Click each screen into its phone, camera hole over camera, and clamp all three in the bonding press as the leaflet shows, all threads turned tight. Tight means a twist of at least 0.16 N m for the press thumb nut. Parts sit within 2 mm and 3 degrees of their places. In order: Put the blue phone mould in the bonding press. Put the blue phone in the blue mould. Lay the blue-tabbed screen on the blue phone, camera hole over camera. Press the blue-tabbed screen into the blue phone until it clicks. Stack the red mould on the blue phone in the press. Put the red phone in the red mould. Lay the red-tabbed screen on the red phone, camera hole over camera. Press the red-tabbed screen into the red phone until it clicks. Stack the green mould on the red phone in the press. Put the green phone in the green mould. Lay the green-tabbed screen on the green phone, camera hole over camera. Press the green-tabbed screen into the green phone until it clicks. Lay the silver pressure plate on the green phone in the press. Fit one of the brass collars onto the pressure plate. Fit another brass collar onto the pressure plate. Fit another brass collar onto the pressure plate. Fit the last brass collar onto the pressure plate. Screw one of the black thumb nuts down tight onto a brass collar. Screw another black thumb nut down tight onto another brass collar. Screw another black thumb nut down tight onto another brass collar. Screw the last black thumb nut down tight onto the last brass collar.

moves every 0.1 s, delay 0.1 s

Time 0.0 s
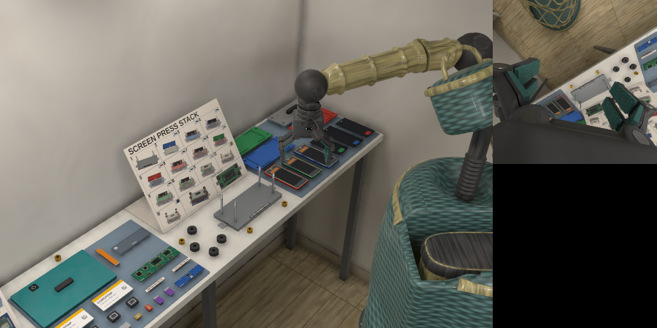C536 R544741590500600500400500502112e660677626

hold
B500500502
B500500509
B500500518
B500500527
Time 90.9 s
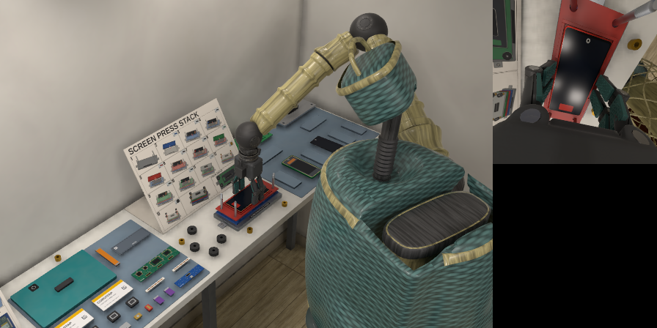C536 R506809636500600500576500435071e597682674

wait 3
R500498499
R499495499
R499495500
R499497500
hold
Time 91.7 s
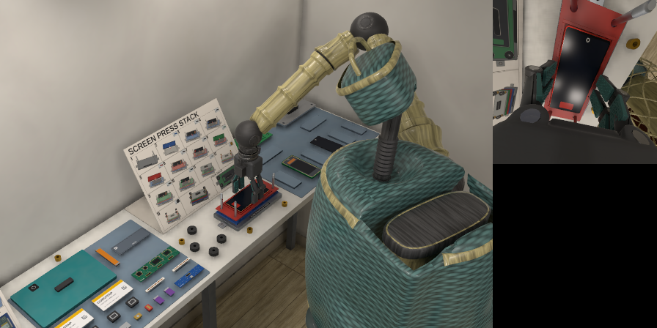C536 R506808636500600500576500434071e597682673

R500499500500500500472
hold
hold
hold
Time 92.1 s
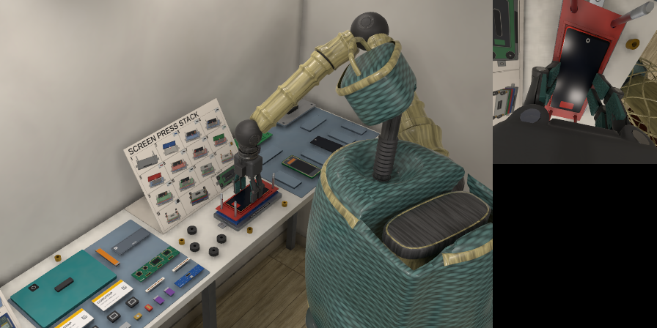C536 R506807636500600500576500434048e598681673

hold
R500502499
R500504499
R500506500
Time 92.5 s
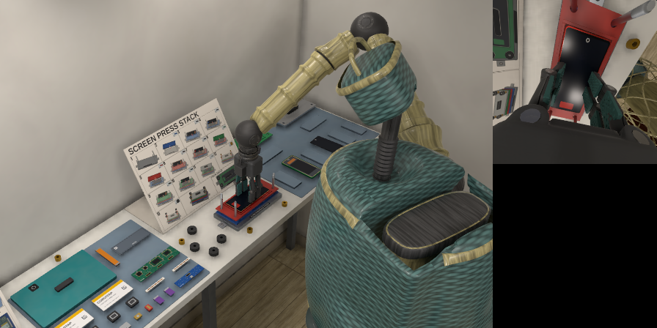C536 R506808635500600500576500435043e597682673

R500506500
R500508500
R500509500
hold
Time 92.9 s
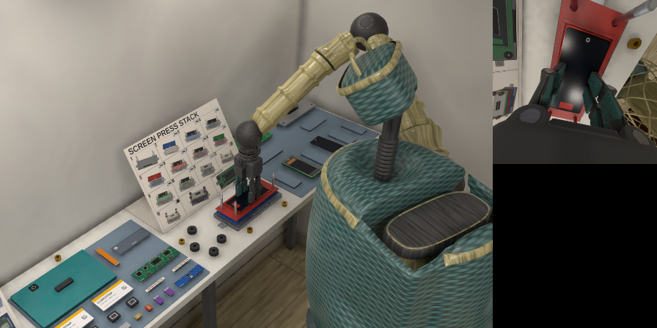C536 R506808635500600500576500435044e597682674

hold
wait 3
R500502500
R500494500500500499506
R500479500
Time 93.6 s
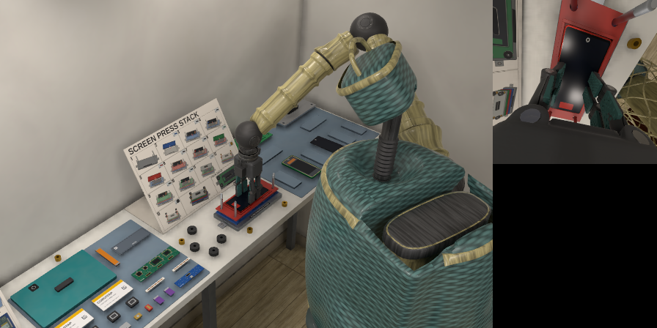C536 R506808635500600500576500435043e597682674

R500463501
R502456504
R505458509500500500540e526485498
R509469519499500500540
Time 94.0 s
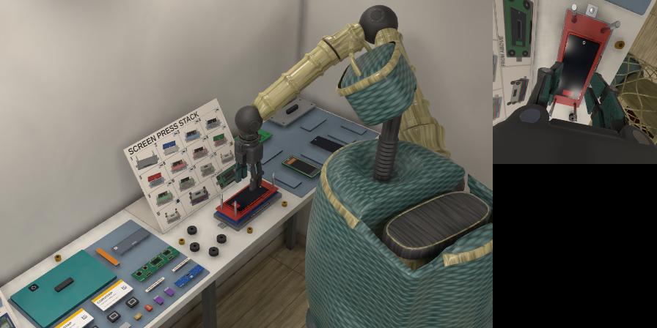C536 R507791637500600501576500435062e606674671

R513482528499500500538
R517496537
R519505544
R520510547
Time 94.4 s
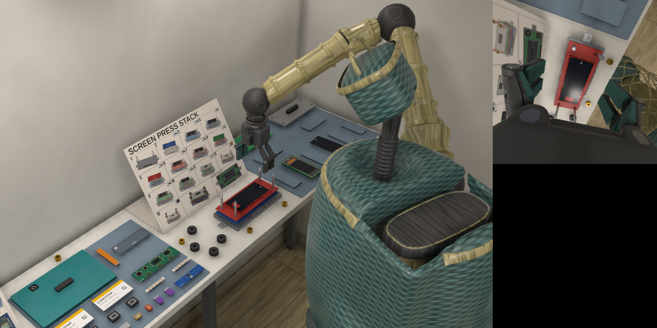C536 R513786650500600500576500435100e616674673

R520511547
R518511548
R514511548e519517508
R508512549e512518508
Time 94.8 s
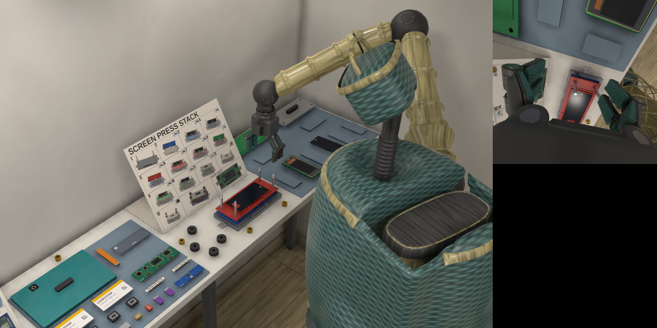C536 R521791671500600499576500435100e628681677

R502512550501501500500e504517507
R495511550e496516507
R490511549
R483511548
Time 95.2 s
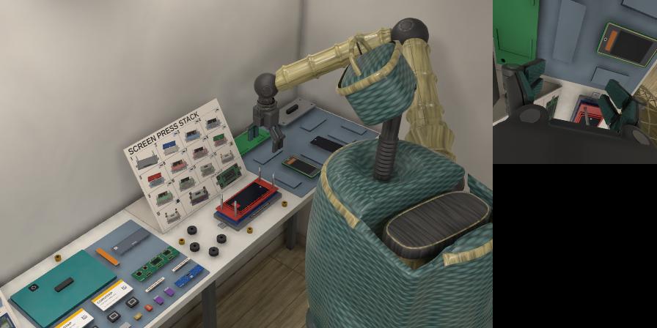C536 R520797696500600499575500434100e630691681

R479511546
R475511545
R474511544
R476513539
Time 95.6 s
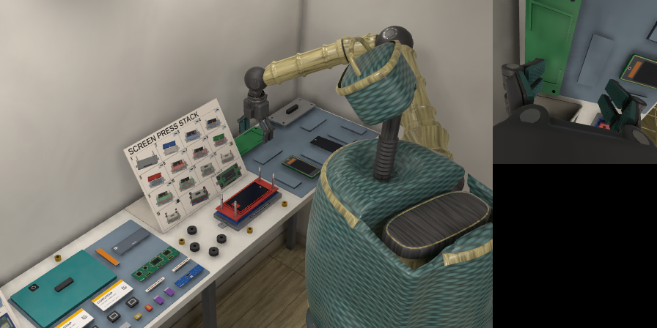C536 R511802716500600499575499434100e618699684

R480516532
R487521521
R492523511
R496517504
